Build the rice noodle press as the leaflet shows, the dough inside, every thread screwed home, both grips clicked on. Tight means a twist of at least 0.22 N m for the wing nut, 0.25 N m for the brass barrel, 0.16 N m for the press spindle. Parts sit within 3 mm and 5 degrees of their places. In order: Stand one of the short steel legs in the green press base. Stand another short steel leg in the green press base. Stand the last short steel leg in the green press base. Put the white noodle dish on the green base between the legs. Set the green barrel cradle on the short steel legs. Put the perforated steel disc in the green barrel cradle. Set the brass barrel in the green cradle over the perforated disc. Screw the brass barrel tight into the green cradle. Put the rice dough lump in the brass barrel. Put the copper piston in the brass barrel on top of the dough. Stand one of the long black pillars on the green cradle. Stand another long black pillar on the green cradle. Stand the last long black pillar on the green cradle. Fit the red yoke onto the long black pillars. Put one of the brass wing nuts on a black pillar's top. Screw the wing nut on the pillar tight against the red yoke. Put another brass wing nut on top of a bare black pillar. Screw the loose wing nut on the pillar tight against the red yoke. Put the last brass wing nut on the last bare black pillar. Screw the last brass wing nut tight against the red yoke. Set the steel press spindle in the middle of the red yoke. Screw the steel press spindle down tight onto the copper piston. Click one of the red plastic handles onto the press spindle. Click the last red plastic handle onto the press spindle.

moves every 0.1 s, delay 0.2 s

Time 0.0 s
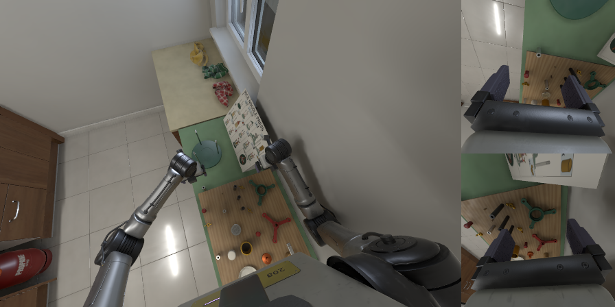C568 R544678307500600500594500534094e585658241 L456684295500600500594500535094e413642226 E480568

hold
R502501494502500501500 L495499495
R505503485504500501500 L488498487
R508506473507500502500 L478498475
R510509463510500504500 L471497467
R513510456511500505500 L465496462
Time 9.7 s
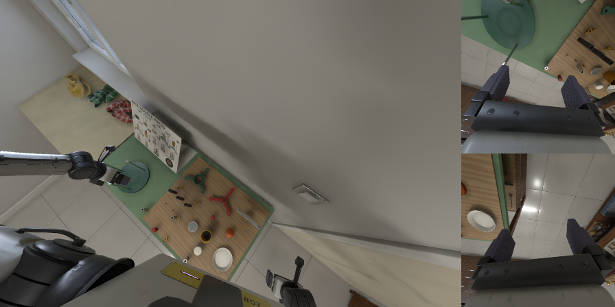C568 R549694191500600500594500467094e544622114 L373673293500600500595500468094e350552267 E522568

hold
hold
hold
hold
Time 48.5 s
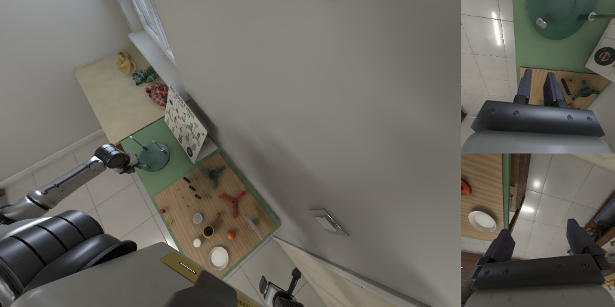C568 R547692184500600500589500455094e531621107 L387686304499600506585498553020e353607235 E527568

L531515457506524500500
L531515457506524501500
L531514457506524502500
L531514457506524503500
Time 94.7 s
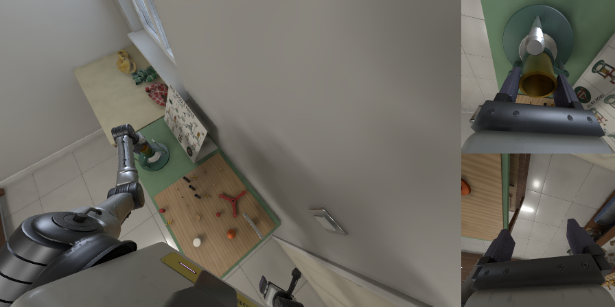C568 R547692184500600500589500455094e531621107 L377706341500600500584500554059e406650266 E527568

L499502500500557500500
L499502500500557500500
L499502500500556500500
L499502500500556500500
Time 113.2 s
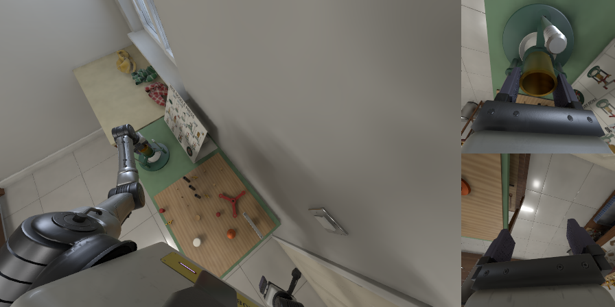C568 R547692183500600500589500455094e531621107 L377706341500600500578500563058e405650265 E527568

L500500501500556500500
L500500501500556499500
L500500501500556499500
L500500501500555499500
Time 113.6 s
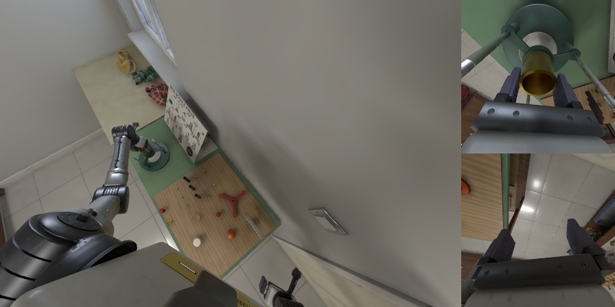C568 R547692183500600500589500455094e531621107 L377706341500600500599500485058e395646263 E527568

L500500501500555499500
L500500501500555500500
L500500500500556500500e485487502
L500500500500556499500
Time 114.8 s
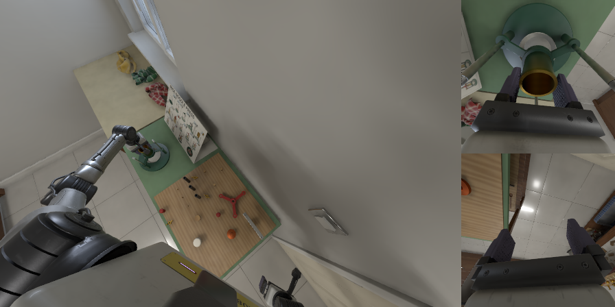C568 R547692184500600500589500455094e531621107 L376707341499600500435499424058e375630266 E527568

hold
L501500500500522499500e497497501
L501500500500541499511
L500500500500532499500
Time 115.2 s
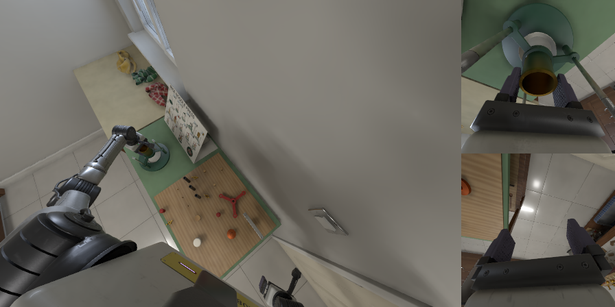C568 R547692184500600500589500455094e531621107 L377707341499600500455499411058e376631265 E527568

hold
L501500500500503500500
hold
hold
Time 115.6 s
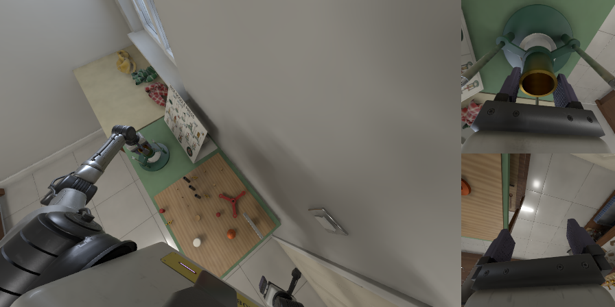C568 R547692184500600500589500455094e531621107 L377707341500600499424500435062e374629266 E527568

hold
hold
L500489500
L500477500
L499463500
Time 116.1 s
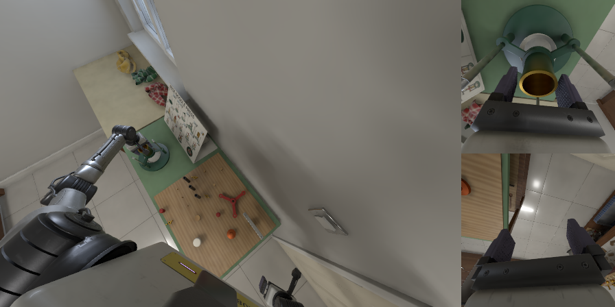C568 R547692184500600500589500455094e531621107 L377707341500600500423500436069e374629266 E527568

L500456498
L508459488500499500500e481483484
L517469475500497499493e485490475
L525485463500496499500e490498469
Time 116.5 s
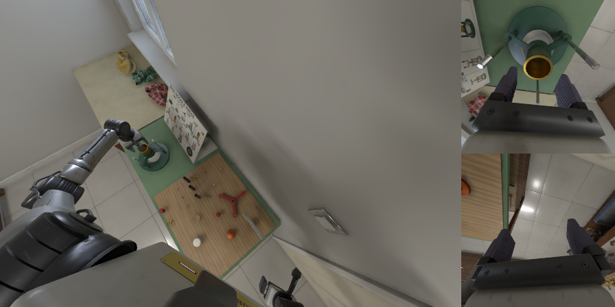C568 R547692184500600500589500455094e531621107 L377692341500600500423500436069e367622263 E527568

L528498458499495500500e495504466
L530506455499495500500e499509466
L530509455500495500500e502510466
L529512456500495500500e505511466
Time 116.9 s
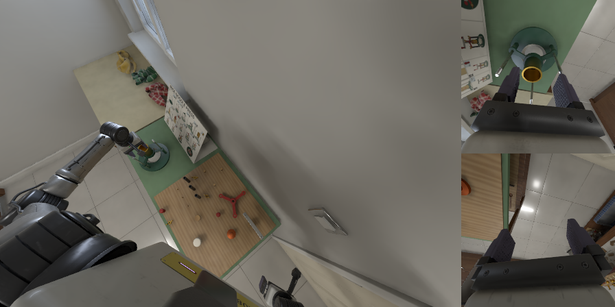C568 R547693184500600500589500455094e531621108 L386684327500600500427500432062e362620251 E527568

L529513457500495499500e507511468
L530515457500495499500e509512468
L529516457500495500500e511512468
L529516457499496500500e513512468
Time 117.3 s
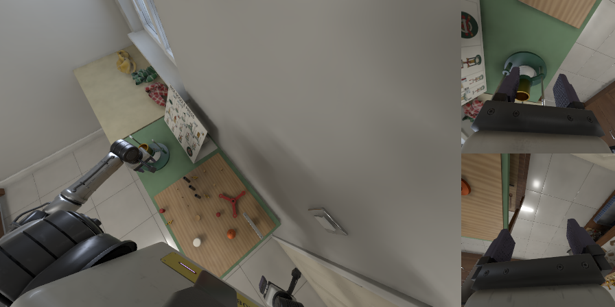C568 R547692184500600500589500455094e531621108 L399689308500600500432500426062e364625236 E527568

L529516458499496500500e515511468
L529516458500495500500e517510467
L529516457500495500500e518509466
L529516457500495500500e519508466
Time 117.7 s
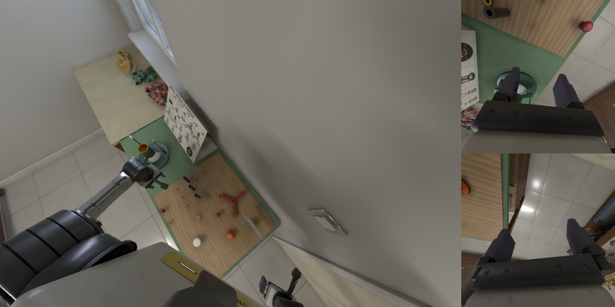C568 R547692184500600500589500455094e531621107 L412695290500600500437500422062e370630223 E527568

L529516458500496500500e521507466
L529516458500496499500e522506466
L529516457500495499500e523504466
L528516457500495500500e525502466
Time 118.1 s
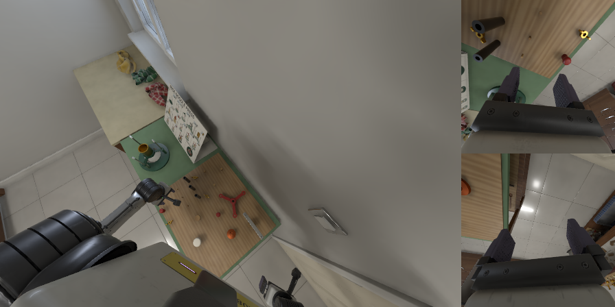C568 R547693184500600500589500455094e531621108 L424703272500600500443500418062e378633208 E527568

L528516457500495500500e526500466
L529516458500495500500e527499468
L529515457500496500500e528497469
L529515457500496500500e528495470
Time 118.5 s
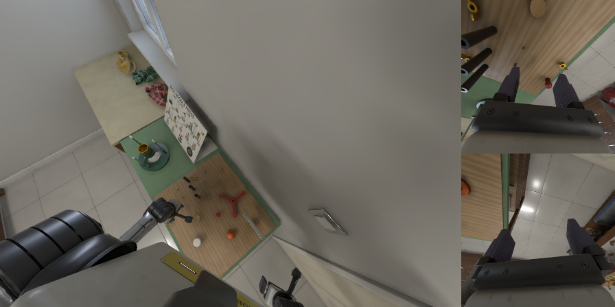C568 R547692184500600500589500455094e531621107 L437710253500600500449500414062e389634193 E527568

L529515458500495500500e528494471
L527515460500495500500e528494474
L525514463500496500500e526493477
L521511469500497500500
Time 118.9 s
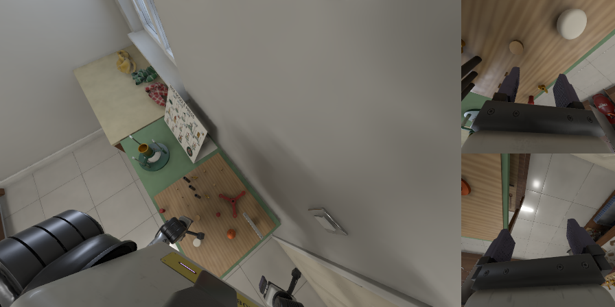C568 R547692184500600500589500455094e531621108 L449716235500600500456500410062e401633180 E527568

L517508476500497500500
L511506483
L507504489
L503502495
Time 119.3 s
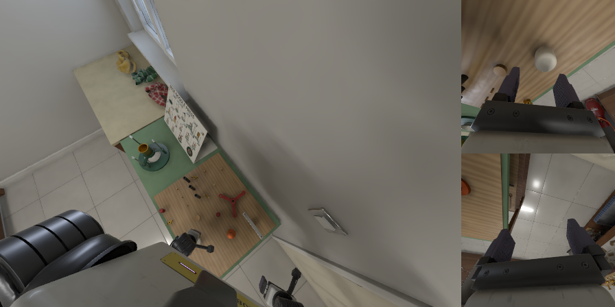C568 R547692184500600500589500455094e531621108 L459721222500600500460500408062e411630173 E527568

hold
L500500500
hold
hold
hold
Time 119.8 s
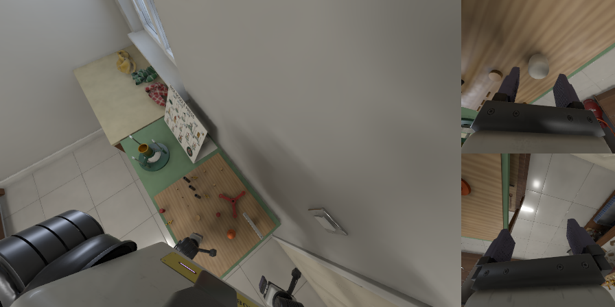C568 R547692184500600500589500455094e531621107 L461722219500600500461500408062e413630171 E527568

hold
L499508500500499500500
L499516500
L499520499
L500519500
L500515500
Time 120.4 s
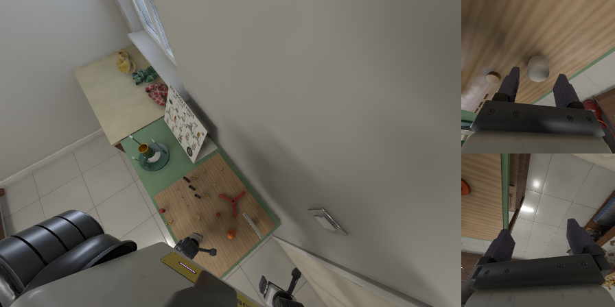C568 R547692184500600500589500455094e531621107 L460726219500600500462500408062e413631173 E527568

L500509500
L500504500
hold
hold
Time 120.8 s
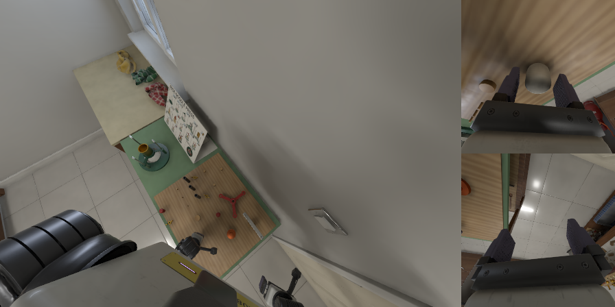C568 R547692184500600500589500455094e531621107 L460732218500600500462500408062e414634175 E527568

L500500500500500500472
hold
hold
hold
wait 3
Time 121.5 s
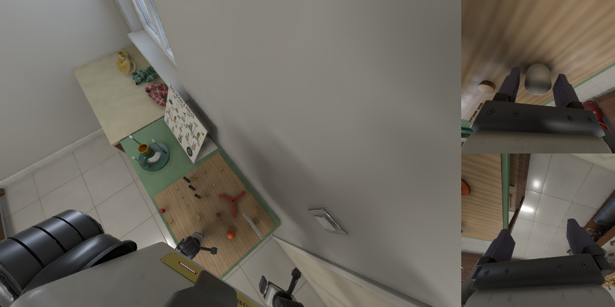C568 R547692184500600500589500455094e531621107 L460733218500600500462500408056e414634175 E527568

hold
hold
hold
hold
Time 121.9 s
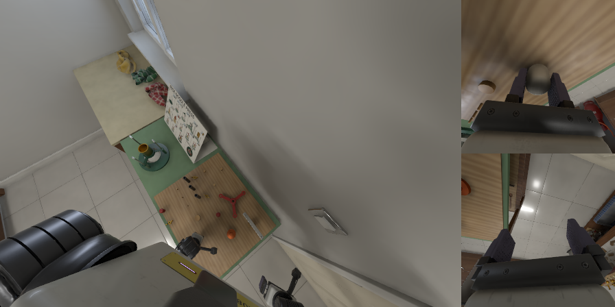C568 R547692184500600500589500455094e531621107 L460733218500600500462500408039e414634175 E527568

hold
L498490503
L495480507e493492494
L486475519500499500500e487494498
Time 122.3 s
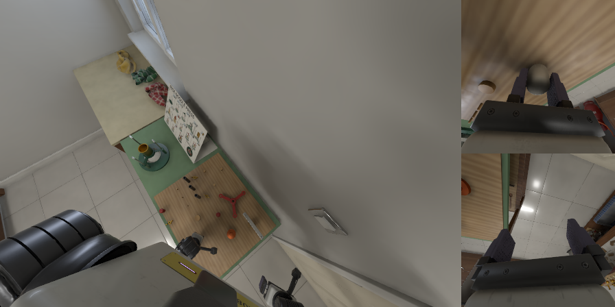C568 R547692184500600500589500455094e531621107 L460732219500600500462500408036e414634175 E527568

L479476531500497500500e481499507
L474479539500497500500e478503514
L472482542500497500500e478505518
L471483543500497500500e479506521
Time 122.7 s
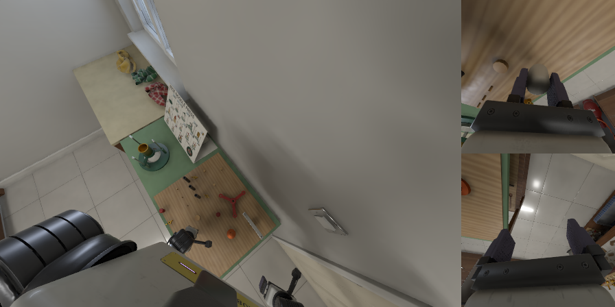C568 R547692184500600500589500455094e531621107 L454722228500600500464500407036e409632175 E527568

L471484543500496500500e479507523
L471484543500496500500e480507524
L471484543500497500500e481506525
L472483543500497500500
